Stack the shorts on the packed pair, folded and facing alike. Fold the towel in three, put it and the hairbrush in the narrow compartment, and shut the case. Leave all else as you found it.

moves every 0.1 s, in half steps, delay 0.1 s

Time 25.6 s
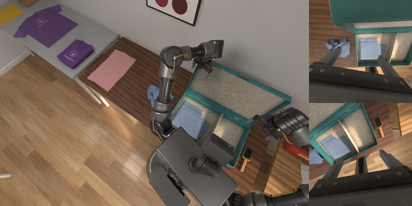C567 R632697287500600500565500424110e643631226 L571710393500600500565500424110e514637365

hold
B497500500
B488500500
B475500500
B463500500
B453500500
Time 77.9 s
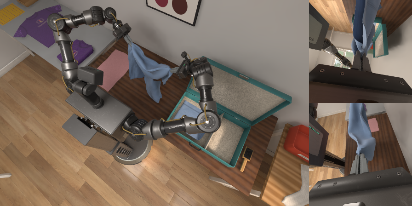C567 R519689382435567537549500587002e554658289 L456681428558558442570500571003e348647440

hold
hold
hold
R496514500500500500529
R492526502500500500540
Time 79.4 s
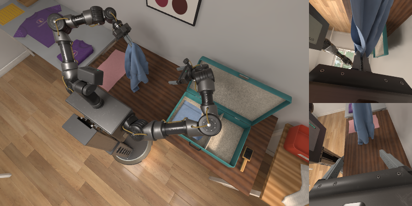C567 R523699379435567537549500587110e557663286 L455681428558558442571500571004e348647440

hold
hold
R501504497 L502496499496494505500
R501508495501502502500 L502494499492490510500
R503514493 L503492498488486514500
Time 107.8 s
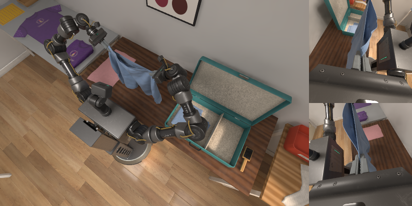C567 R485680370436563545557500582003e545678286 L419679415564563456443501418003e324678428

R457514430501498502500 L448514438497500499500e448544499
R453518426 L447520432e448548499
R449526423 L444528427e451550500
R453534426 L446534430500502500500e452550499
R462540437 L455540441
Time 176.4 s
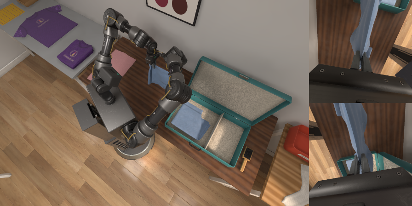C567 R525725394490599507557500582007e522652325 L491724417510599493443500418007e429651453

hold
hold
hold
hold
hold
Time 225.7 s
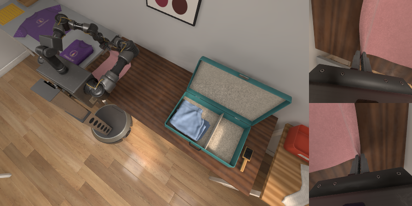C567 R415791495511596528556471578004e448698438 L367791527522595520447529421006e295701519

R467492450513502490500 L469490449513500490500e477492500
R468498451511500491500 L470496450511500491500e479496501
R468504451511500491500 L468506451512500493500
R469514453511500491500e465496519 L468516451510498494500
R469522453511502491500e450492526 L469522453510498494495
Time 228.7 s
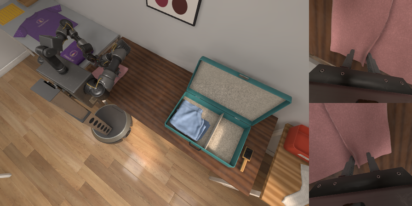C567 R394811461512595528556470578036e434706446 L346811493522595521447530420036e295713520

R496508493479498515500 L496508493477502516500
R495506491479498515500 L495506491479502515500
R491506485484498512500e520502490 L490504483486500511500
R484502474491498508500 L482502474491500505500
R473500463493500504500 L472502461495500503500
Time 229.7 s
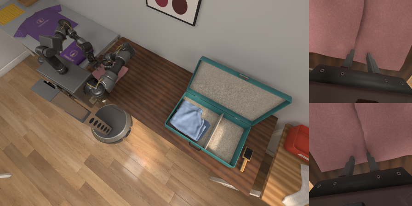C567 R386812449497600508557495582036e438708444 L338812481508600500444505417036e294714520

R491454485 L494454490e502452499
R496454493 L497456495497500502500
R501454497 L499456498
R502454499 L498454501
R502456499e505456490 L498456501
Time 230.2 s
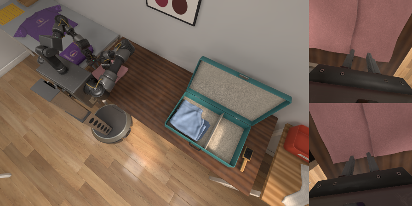C567 R384800446495600505556499583036e439697443 L336800479506600497443500418036e294701519

R502460499e505458490 L498458501
R502466499e504464491 L498466501
R502474499e505476492 L498474501
R502486499e504486495 L498486501
Re503496498
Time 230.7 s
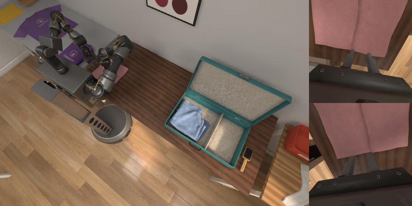C567 R384792445494600504556499583036e440690441 L335792479506600497443500418036e292695518

hold
hold
B496500500
B484500500
B468500500
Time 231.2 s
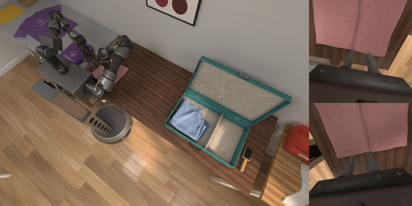C567 R384791445494600504556500583036e440690440 L335791479505600496443500418036e291694518

R495496491 B454500501
B448500502
B449500501
B456500501
B472500501
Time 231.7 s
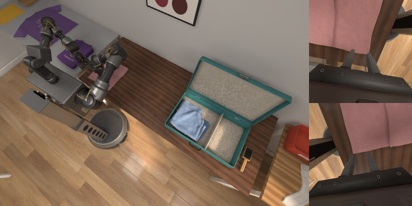C567 R372791425495600505556499583036e428690421 L323791459506600497443501418036e280694499

B488500501
hold
hold
hold
hold
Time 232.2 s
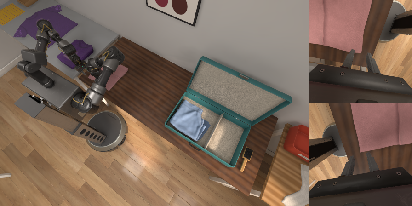C567 R368791420495600504556500583036e424690415 L320792454505600496443500418036e275694492

hold
hold
L501500502
hold
hold
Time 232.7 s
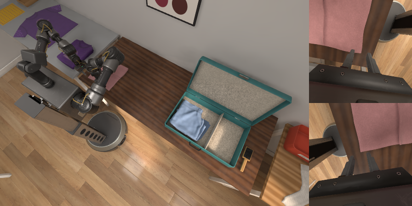C567 R368791420495600504556499583036e424690415 L320791454505600496443500418036e276694492

R499500498 L499500498
R500508500 L500508500
R499520503 L498520501
R500534507 L498534504
R500542507 L498542504
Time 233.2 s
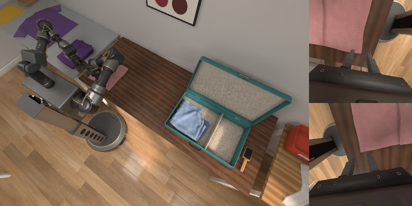C567 R368794420495600504556499583036e424693416 L319794454505600496443500418036e276698493

R499548505 L498546504
R500548507 L498548504
R500550507 L498550504
R500548507500502500500 L497550502
R500550507 L497548502
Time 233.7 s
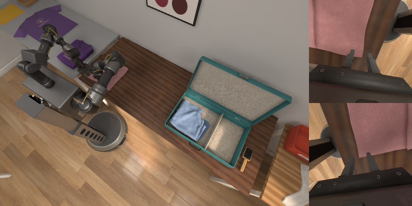C567 R368806422495600504556500583036e423705418 L319806455505600496443500418036e276709494

R500546507e498540504 L498546504
R499538505e493528504 L498538501
R498526504 L498526501e500518500
R498514501 L498512501
hold
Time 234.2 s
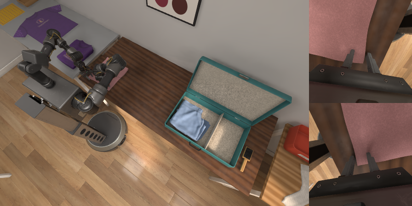C567 R368815423495600504557500582036e422711419 L318815455505600496443500418036e275716494

L499504498
hold
hold
hold
R500502500498500501493 L499502498498500501494
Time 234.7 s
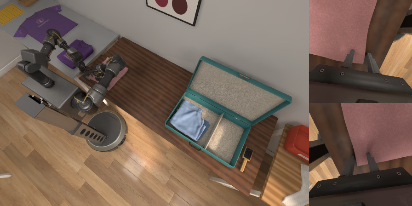C567 R368815423495600504557499582036e422711419 L318815455506600497443501418036e275716494

hold
hold
hold
hold
L499502498498500501497
L499502498498500501490
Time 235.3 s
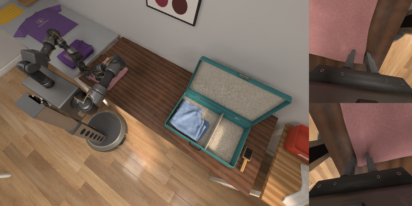C567 R368815423495600504557500582029e422711419 L318815455506600497443501418028e275716494

hold
R499502498500500500494 L499502498500500500503
hold
hold
hold
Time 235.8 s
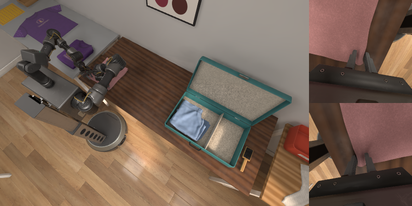C567 R368815423495600504557499582024e422711419 L318815455506600497443501418024e275716494

R502502499498500501494 L500502500498500501493
hold
hold
hold
R500502500500500500493 L497504499500502500494
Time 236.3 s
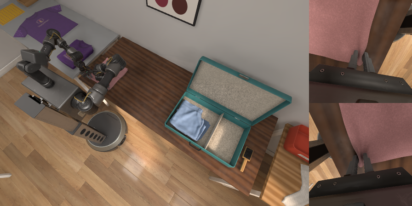C567 R368815423495600504557500582018e422711419 L318815455506600496443500418017e275716494

hold
hold
hold
R500504500498500501497 L499502498498500501496
R499502498498500501497
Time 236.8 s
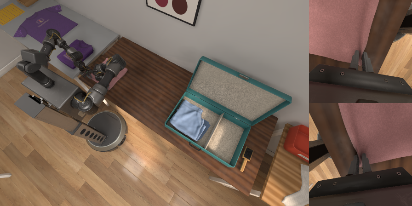C567 R368815423495600504557500582007e422711419 L318815455506600497443501418006e275716494

hold
hold
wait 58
R501492502 L500492500498500501500
R503480505498500504500 L502480503498500504500
R506464510496500505495 L505466509496500505500
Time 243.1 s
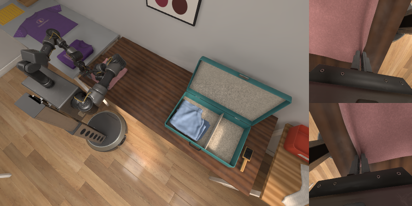C567 R368814424494600504557500582007e422711419 L318814455506600496443500418006e275716494

R510456513494498506500 L511454510493500504495
R513450518493498504500 L514450515491500505500
R516450523493500504500 L516450523492500507500
R520452530493500504500 L520452530494500506500
R525456534493500504500 L525454534493500504500
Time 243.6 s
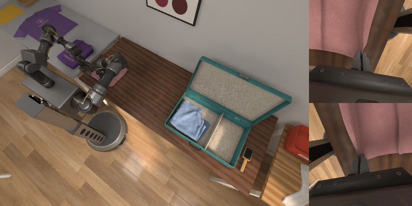C567 R371802429490599498556507582004e429701415 L322802460501599490443492418004e275704494

R527458537493500504500 L527458537493500504500e504460495
R528460539494500506500 L528462539493500504500
R529468541494500506500e513476487 L529468541494500506500
R533472543493500504500e505476492 L530472542494500506500
R533478543493498504500e496482498 L531478544494502506500
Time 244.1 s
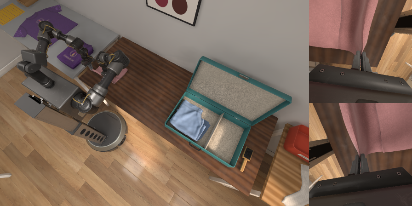C567 R379792439486599493556514582004e432694411 L329792471497599484443485419004e278696493

R534482545493498504500 L532482546493502504500
R534484548493500504500 L534484548495500503500
R534490548493500504500 L535490546495500503500
R534498548495500503500 L536496548495500503500
R535506546495500503500 L535504546496500505500
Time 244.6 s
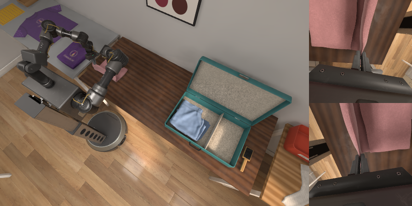C567 R386789450483598487554520581004e431693412 L337789481494598479443480420004e284695491

R535512546495500503500 L535514549496500505500
R535520546495500503500 L534522548
R532524546497500502500 L532526546497500502500
R531528544497500502500 L530528542497500502500
R529532541 L529530541497500502500
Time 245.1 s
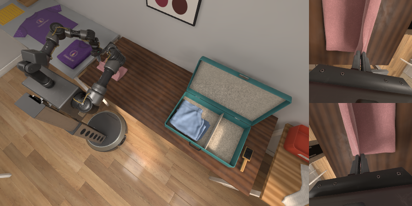C567 R395793462480596483554525581004e424697416 L346794493491597475444475421004e298699489

R528536539498500501500 L528534539
R527540537498500501500 L527538537499500503500
R526542536498500501500 L525544537
R522544533 L522544533
R519540528 L519540528500500500500
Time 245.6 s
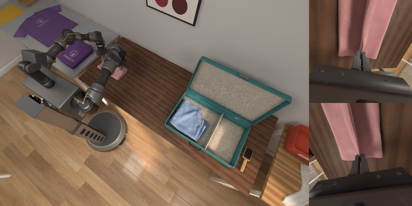C567 R403804472478596481553528580004e410712423 L353804504489596473444472422004e317711482

R514532519500500500500 L515532521
R510524513e468546505 L511526514
R504514507 L507514508
hold
hold
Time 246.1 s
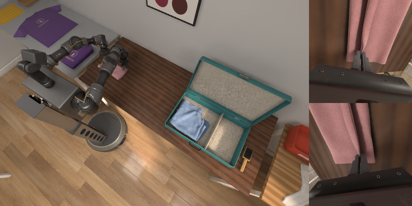C567 R405810475478596481553528580004e404721425 L355810507489596474444472422004e325719477

hold
R502502499503500498510 L497502499503500498510
R502502499509500495530 L497502499509500495530
R502502499514502489500 L498502501513500490500
R502500503517502485516 L501500502518500487528
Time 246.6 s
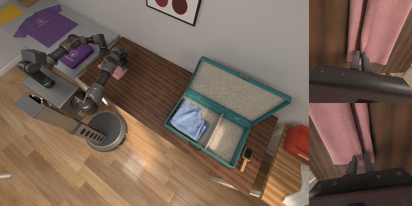C567 R405810475481597485554523581028e406720424 L355810507492597477444477421014e321717480

R505502509521502485500 L505502509521500485500
R509506515521502485500 L512504516523498484500
R520504530521502488500 L522504529517498485500
R529502541515500491500 L531502540514498489500
R532498546514500492500 L532500546513500490500
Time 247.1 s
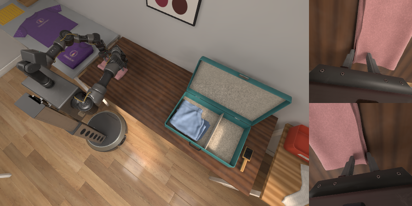C567 R409811481494600503557501582036e417715421 L359811513505600495443498418036e308714487

R528494542511500491500 L529496541512500493500
R521478531509502492500e489502502 L520476530510500494500
R511460519507502496500 L512458516509498495500
R506450506505500497500 L505448509
R501448497 L500450500e489460505
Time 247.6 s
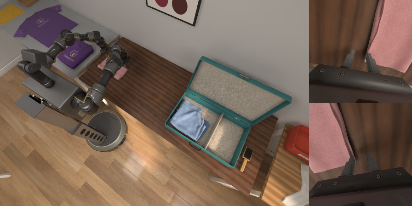C567 R413806488498599510557493582036e415715422 L364806519510599502444507418036e309712486

R495452491500500500500 L497450495e488458503
R493452488498500501500 L492454491498502501500
R487456482497500502500 L487456487
R484456477 L484456482497500502500
R481460472 L482460478
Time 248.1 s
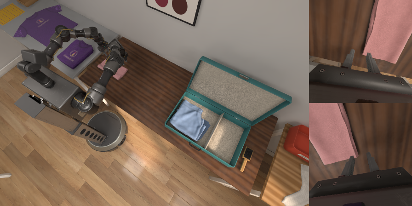C567 R412794485498600510557493582036e419706420 L362794517509600502443507418036e305703487

R480464470498500501500 L483464475
R483472473497500502500 L482472478498500501500
R487480478 L485480483
R492490486 L492490491
R497496495 L498496497
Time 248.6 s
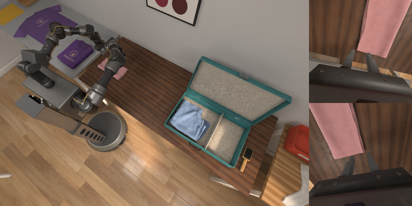C567 R407786478498600508557494582036e425698416 L358786512509600501443506418036e298696489

hold
R500500500
hold
R499500498500496500500 L499500498498498501500
R497500495500490500500 L498500497498490501500
R496502493499482498503 L494500494498482501504
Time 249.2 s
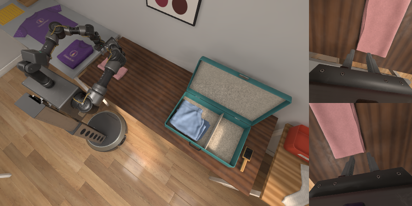C567 R407786478497600508556495583036e425698416 L358786512508600500444505417036e298697489

R494502490499474498500 L492502491498474501500
R493502488499468498506 L491502489497468502507
R493502488499464498500 L491504489498464504500
R493506488499462498503 L491504489498462504500
R493506485501460497500 L490508487496462505500
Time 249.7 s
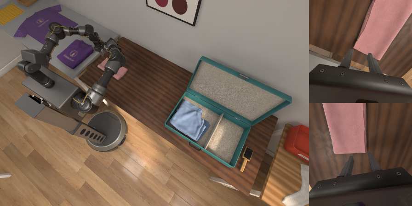C567 R405787476497600506533495594045e425696416 L356787510506600500467502406043e297698489

R493508485500460496503 L489508490495462503505e497506502
R493508488498462497500 L489508490497462502500
R493510488499462498500 L491508489498462504503
R494512487499462498500 L491512489498462504500
R494512487499462498505e496490500 L494512490496462505503
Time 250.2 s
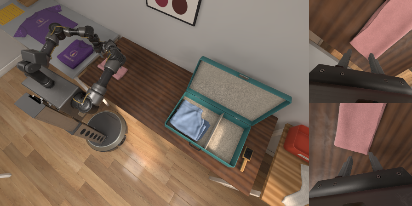C567 R404789472497600505499495600048e426695415 L353789507504600499500499400051e296701490

R494512487498462497500 L491512489495462503500e500500500
R495512489499462498500 L491512489497462502500e496494500
R494512487501462497500 L489512490497462502500
R495514489502462499500 L492514491497462502500
R495518489502462499500 L493518492497462499500
